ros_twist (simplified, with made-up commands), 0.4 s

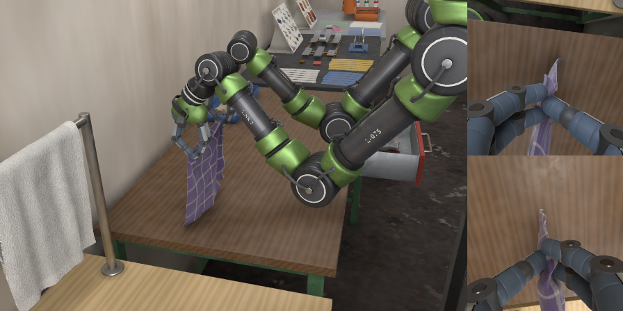R 629 -120 1077, 0 1 -100, -100 7 0, 0, tips 0 -5 145, 12 5 147, -12 7 147. L 629 103 1078, 0 0 -100, 100 4 0, 0, tips 0 7 143, 12 -6 145, -12 -6 144. Base. Camera 204 1056 1585, 28 -85 -45, -95 -30 -3

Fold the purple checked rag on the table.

right_twist: {linear: {x: 0.000, y: 0.000, z: 0.000}, angular: {x: 0.00, y: 0.00, z: 0.00}}
right_gripper: {position: 0.000}
right_thumb: {thumb_x: 0.000, thumb_y: 0.000, thumb_z: 0.000}
right_index: {index_x: 0.000, index_y: 0.000, index_z: 0.000}
right_middle: {middle_x: 0.000, middle_y: 0.000, middle_z: 0.000}
left_twist: {linear: {x: -0.002, y: 0.001, z: 0.001}, angular: {x: 0.00, y: 0.00, z: 0.00}}
left_gripper: {position: 0.000}
left_thumb: {thumb_x: 0.000, thumb_y: 0.000, thumb_z: 0.000}
left_index: {index_x: 0.000, index_y: 0.000, index_z: 0.000}
left_middle: {middle_x: 0.000, middle_y: 0.000, middle_z: 0.000}
cmd_vel: {linear: {x: 0.000, y: 0.000}, angular: {z: 0.000}}
